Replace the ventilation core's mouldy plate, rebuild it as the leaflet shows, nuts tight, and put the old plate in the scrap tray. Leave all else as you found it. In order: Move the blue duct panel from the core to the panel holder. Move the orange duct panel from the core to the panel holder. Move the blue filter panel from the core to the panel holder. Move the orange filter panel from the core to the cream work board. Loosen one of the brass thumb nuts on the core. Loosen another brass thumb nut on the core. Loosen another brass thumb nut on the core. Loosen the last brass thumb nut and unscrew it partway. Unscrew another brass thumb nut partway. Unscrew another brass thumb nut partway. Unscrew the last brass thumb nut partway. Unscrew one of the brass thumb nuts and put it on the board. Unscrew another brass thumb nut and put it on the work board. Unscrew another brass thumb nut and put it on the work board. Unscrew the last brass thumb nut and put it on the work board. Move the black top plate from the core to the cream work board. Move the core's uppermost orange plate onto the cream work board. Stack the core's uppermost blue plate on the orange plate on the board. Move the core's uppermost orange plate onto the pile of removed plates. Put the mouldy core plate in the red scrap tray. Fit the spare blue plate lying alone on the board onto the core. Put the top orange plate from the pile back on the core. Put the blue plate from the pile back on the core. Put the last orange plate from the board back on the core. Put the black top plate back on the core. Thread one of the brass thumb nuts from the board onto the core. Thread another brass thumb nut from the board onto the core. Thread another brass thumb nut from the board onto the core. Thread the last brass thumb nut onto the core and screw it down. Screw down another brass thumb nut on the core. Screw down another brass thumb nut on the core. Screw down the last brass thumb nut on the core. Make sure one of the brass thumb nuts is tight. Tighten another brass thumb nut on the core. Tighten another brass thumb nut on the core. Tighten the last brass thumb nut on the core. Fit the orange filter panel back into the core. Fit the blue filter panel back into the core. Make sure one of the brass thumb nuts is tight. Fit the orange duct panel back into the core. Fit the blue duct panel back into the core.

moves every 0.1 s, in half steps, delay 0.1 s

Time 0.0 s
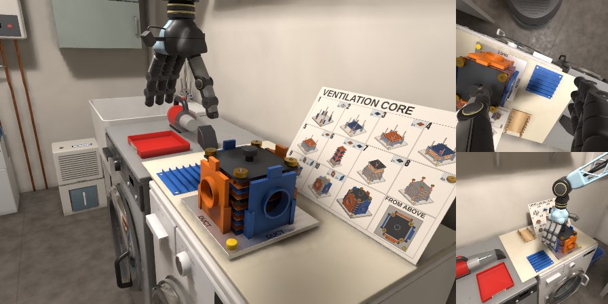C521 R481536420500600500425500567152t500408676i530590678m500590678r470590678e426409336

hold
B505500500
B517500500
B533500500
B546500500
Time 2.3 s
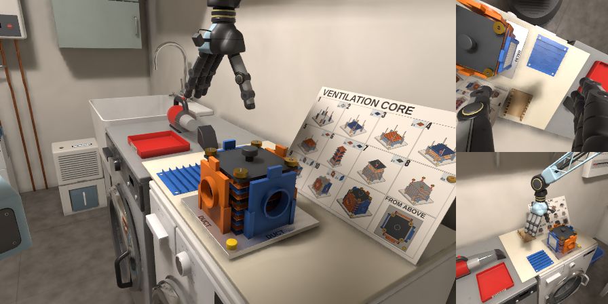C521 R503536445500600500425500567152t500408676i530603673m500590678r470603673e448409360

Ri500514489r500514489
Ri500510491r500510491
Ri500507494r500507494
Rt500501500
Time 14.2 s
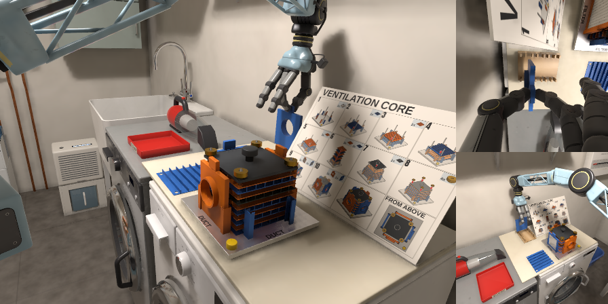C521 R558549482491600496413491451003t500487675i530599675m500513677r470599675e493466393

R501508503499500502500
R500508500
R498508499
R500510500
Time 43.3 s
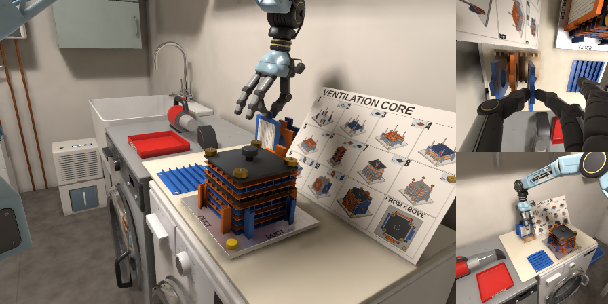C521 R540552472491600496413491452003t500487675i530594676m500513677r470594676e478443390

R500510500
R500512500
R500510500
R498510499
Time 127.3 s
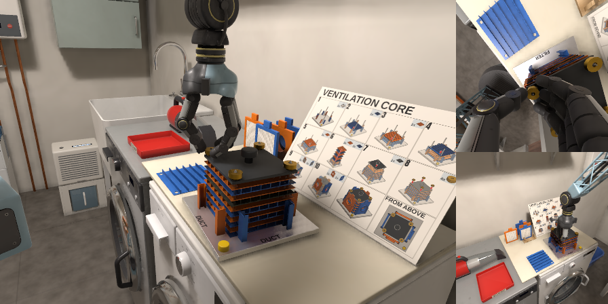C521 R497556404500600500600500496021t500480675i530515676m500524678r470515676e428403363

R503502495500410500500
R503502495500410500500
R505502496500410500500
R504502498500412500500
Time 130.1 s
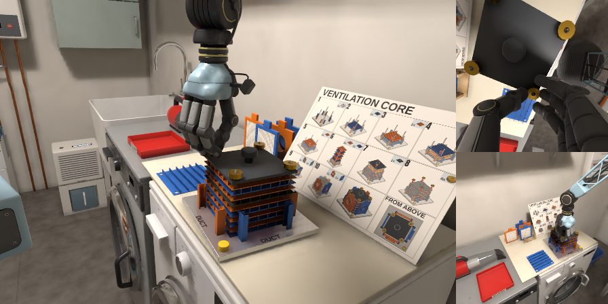C521 R498556405500600500431500428020t500481675i530513676m500524679r470513676e447405341

R499504497499482502500e536516461
R499504497500480500500e537516459
R499504497502486501500
R499504497502494501500e518506485
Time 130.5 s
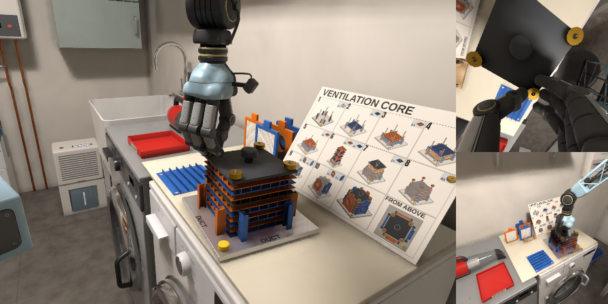C521 R498556405500600499443500418020t500480675i530513676m500524679r470513676e454407333

Re510504494
hold
hold
R499496497t500505499m500493498
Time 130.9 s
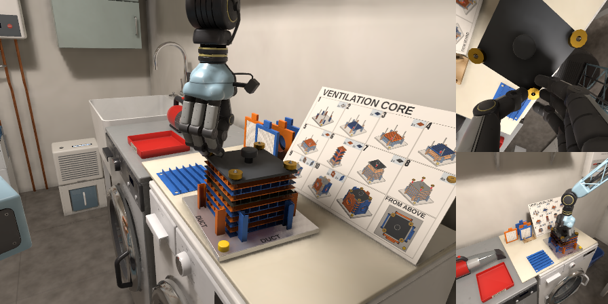C521 R498556405500600500445500416020t500480675i530513676m500524679r470513676e456408331

R499486497t500501500m500499500e497498489
R499470497t500499500i500501500m500501500r500501500e494498478
R501458498499504502500e491496472
R502464501499526502500t500495500i500507501m500504500r500507501e496498475
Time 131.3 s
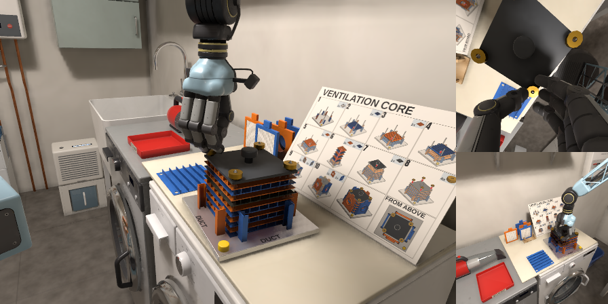C521 R498553404500600500445500417019t500481675i530514676m500523679r470513676e455407328

R504478500500552500500t500491500i500511501m500506499r500512501e484492500
R509488496500576500500t500491500i500511501r500512501e471486522
R515488495500592500500i500508501m500502499r500508501
R518490492500598500500m500499500r500504501
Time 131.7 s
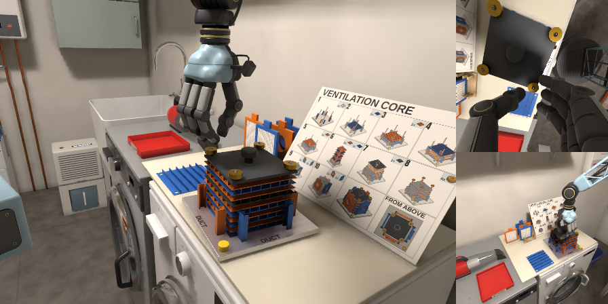C521 R499547404500600500420500440032t500474675i530523677m500529678r470523677e451405327

R521490491500600500500r500502501
R520492493499598502500
R518492492497596501500
R522494490498596499500
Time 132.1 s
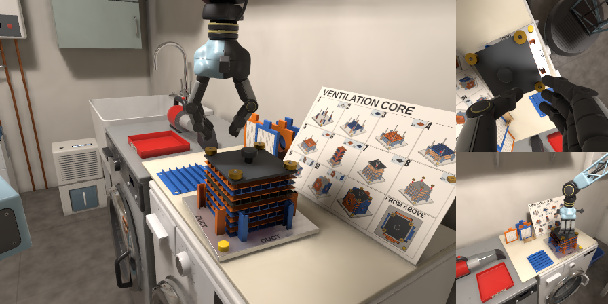C521 R503545403499600500401499510034t500470675i530527678m500528678r470527678e446403332

R521496491501596498500
R518498492500592500500
R519498490500590500500
R521498491498592499500
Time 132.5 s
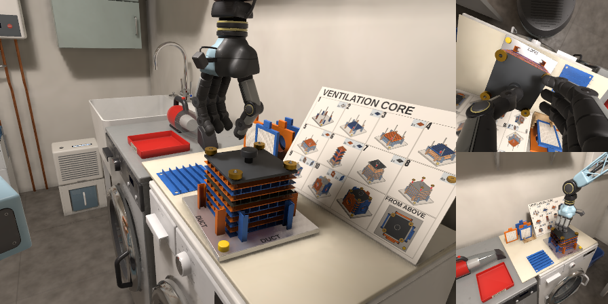C521 R507544401500600500431500573034t500470675i530527678m500528678r470527678e444403336

R518498492500592500500
R520498493500590500500
R521498491500590500500
R519498490500590500500
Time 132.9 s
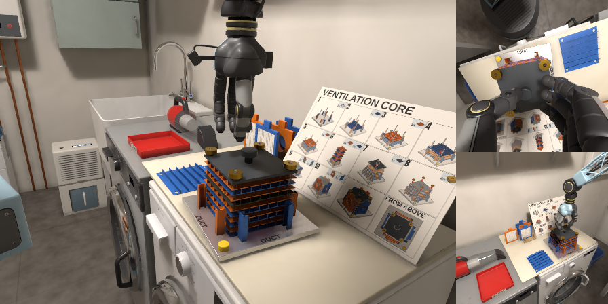C521 R512544399500600500493500600034t500470675i530527678m500528678r470527678e443403339

R518500492500592500500e502504508
R520498493498592499500e505504507
R520498493498590499500
R520500493500590500500
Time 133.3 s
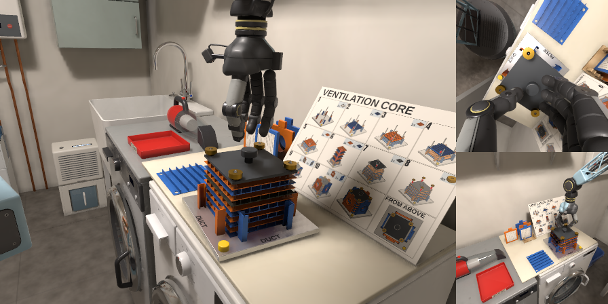C521 R516543397500600500557500582034t500470675i530527678m500528678r470527678e444403342

R518502492500590500500
R519500490500590500500
R519500490500592500500
R519500490500592500500
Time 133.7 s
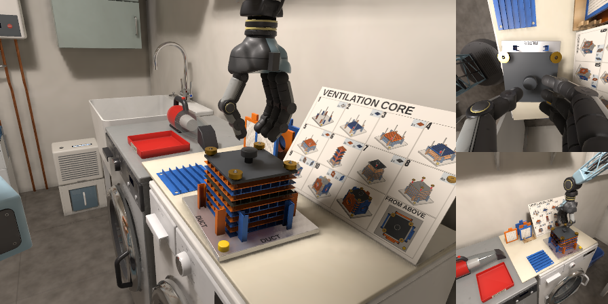C521 R520543396499600500596501528034t500470675i530527678m500528678r470527678e444404345

R521502491498590499500
R520502493498590499500
R520500493500590500500
R518500492501592498500
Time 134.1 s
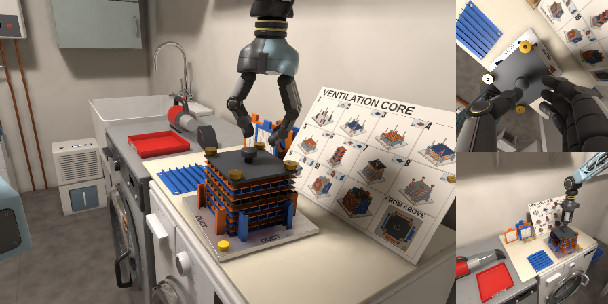C521 R525544394499600499592500461034t500470675i530527678m500528678r470527678e445405348

R518500492498592499500
R518502492500590500500
R521502491500590500500
R521502491498590499500e506506513
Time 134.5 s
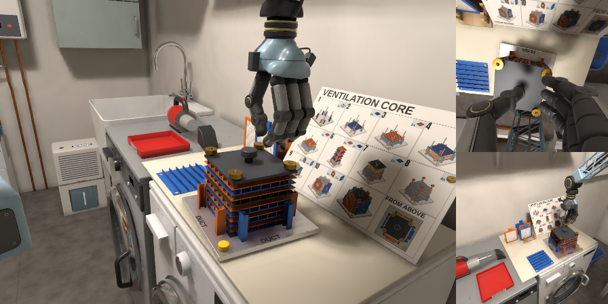C521 R529544392499600500547500412034t500470675i530527678m500528678r470527678e445406352

R520502493498590499500
R519506490500592500500
R518506492500594500500
R518508492498596499500
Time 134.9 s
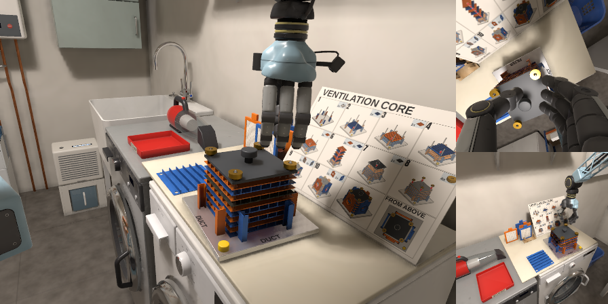C521 R533544390499600500480500402034t500470675i530527678m500528678r470527678e447407356

R520508493498596499500
R517508494500582500500
R510506494500552500500
R504504498500530500500
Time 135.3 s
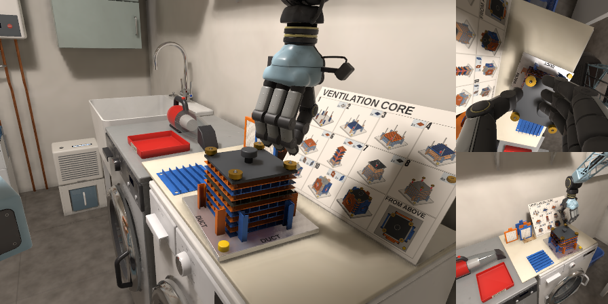C521 R537546389499600500423499436034t500470675i530527678m500528678r470527678e448409362

R503502499498522499500
R505502499498522499500
R505502499500524500500
R504502498501524498500
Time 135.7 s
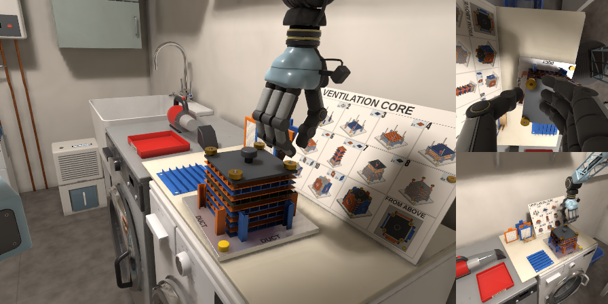C521 R538547388499600499412499453034t500470675i530527678m500528678r470527678e448410364

R504502498500522500500e495504520
R504504498500522500500e491510543
R502508501500524500500e485516563
R500510500500524500500e481522572
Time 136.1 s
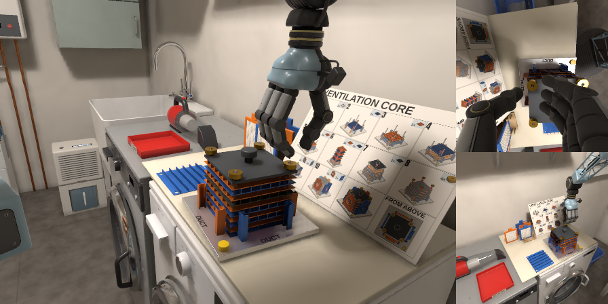C521 R539547388500600500405500470034t500470675i530527678m500528678r470527678e447411369

R500508500500524500500e482528575
R503510499500524500500e482530575
R502516501498518499500e490532566
R500526500e498528552
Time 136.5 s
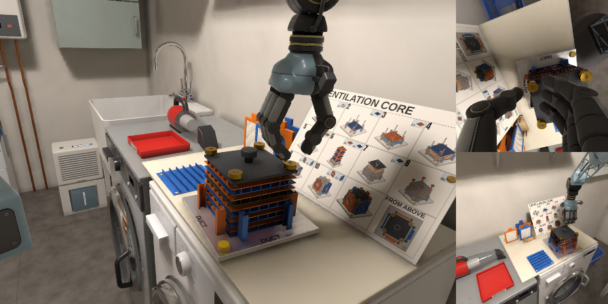C521 R540549388499600500401500488034t500470675i530527678m500528678r470527678e443417384

R500520500e501520531
R501508498e500508512
hold
hold
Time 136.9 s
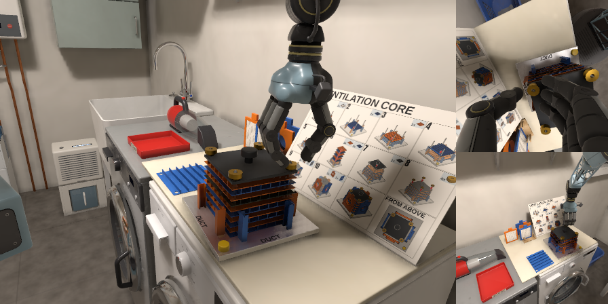C521 R540553388500600500400500491034t500470675i530527678m500528678r470527678e442421391

R497508501m500499500r500499500e500506507
R497514501t500503500i500496500m500495500r500495500e501510514
R497516501t500507500i500493500m500495500e504510514
R500514500t500510500i500496500m500495500r500495500e505506507
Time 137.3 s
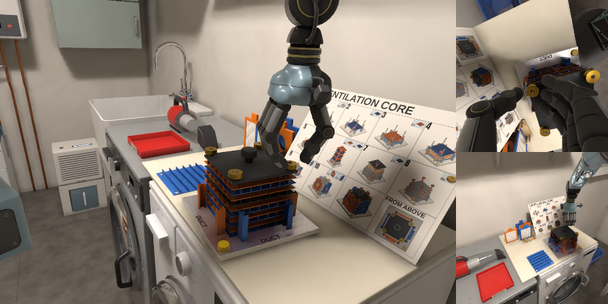C521 R539554388500600500400500491032t500471675i530526678m500527678r470526678e442422393

R498510499t500504500i500496500m500495500r500495500e505504503
R500506500502496501500t500504500i500496500m500499500r500495500e503502499
R500504500502478501500t500501500i500499500m500497499r500499500e506496490
R500504500500456500500t500506498i500498499m500495498r500499499
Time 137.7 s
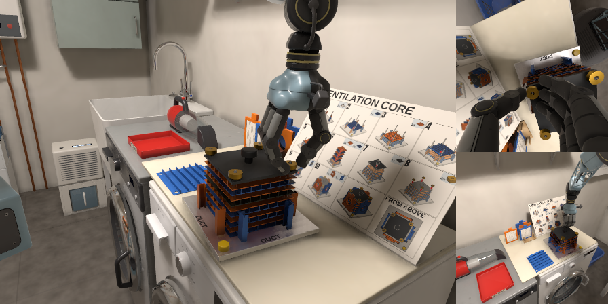C521 R539556388500600500401500490024t500477676i530520678m500524679r470520678e443423394

R499502502500432500500t500511496i500497498m500492497r500497498
R499500502501414498500i500496498
R497498501501406498500t500511496i500496499m500492498r500496499
R497498501500404500500m500491498
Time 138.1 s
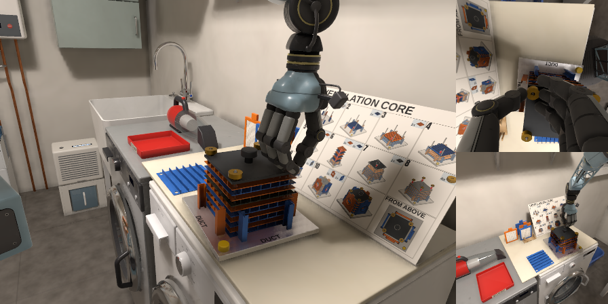C521 R539557388500600500416500446021t500479675i530517676m500524678r470517677e445420388

R497498501500404500500
R497498498500404500500m500490498
R497498498500404500500i500499500m500489497r500499500
R497500498500404500500t500510497
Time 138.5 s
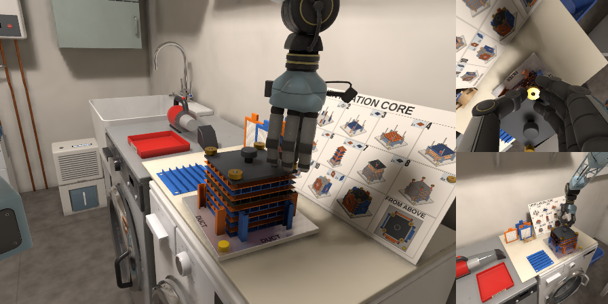C521 R539557389500600500472500404021t500480675i530515676m500524679r470514676e448416379

R497500498500404500500
R497498498502404501500
R497500498502406501500r500499500
R498500496501406498500
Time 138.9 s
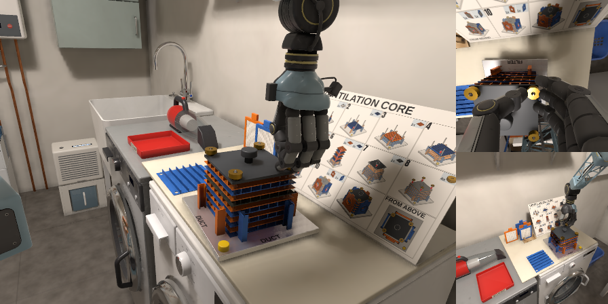C521 R539557389500600500542500409020t500480675i530514676m500524679r470514676e451414371

R498498496501404498500
R499498497500404500500
R500500496500406500500t500510497i500499500m500487496
R500500496500406500500
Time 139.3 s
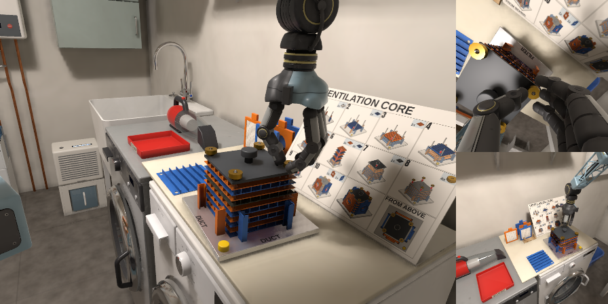C521 R538557388500600500591500459020t500481675i530514676m500524679r470513676e453412364

R502500497500404500500
R502500497500406500500
R502500497500408500500
R501500498500408500500
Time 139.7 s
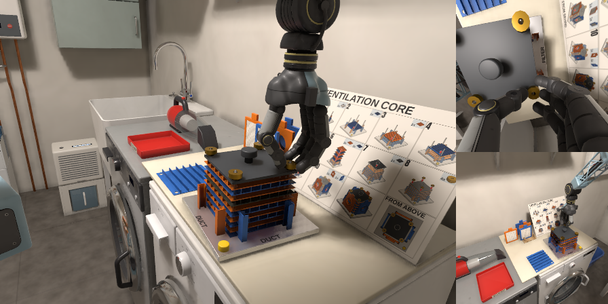C521 R538556388500600500596500528020t500481675i530513676m500524679r470513676e456412358

R503500499500408500500
R503500499500408500500t500508497
R503500499500410500500
R503500499500410500500m500488496
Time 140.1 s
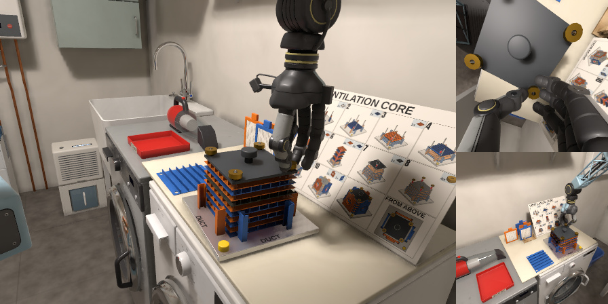C521 R538556388500600500556500583020t500481675i530513676m500524679r470513676e458412352

R503500499502408501500t500507497
R502500501502406501500
R502500501500404500500
R500500500500404500500t500509497m500487496
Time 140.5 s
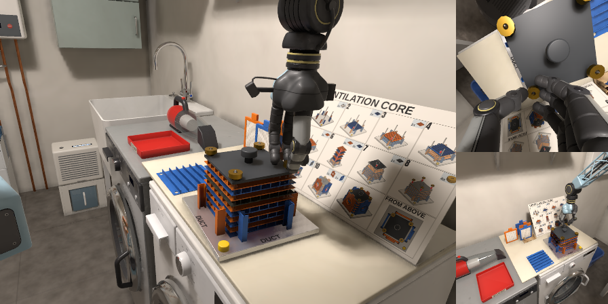C521 R539556387500600500491500600020t500481675i530513676m500524679r470513676e461412346

R500500500500406500500
R500500500500406500500t500510496i500499500r500499500
R499500502500404500500m500486496
R499500502500404500500t500509497
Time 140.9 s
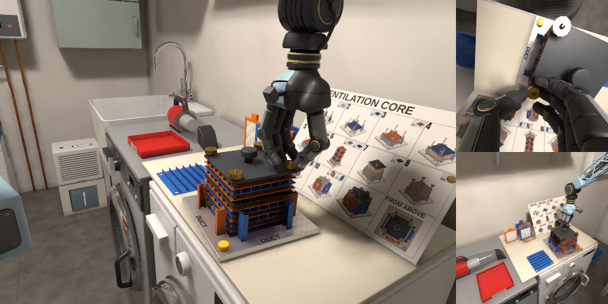C521 R539556388500600500428500569020t500481675i530513676m500524679r470513676e464413340

R500500500502404501500m500487496
R499500502502406501500t500508497i500501500r500501500
R497500501500406500500m500488496
R497500501500404500500t500507498i500501501
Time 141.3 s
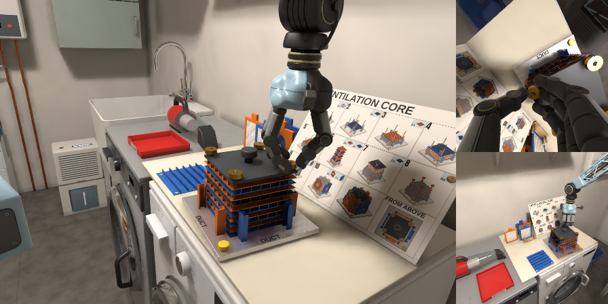C521 R540556388500600500400500505020t500481675i530512676m500524679r470512676e468415333

R498500499500404500500i500501501
R498500499500420500500t500509497e520514458
R498500499500456500500t500508497
hold
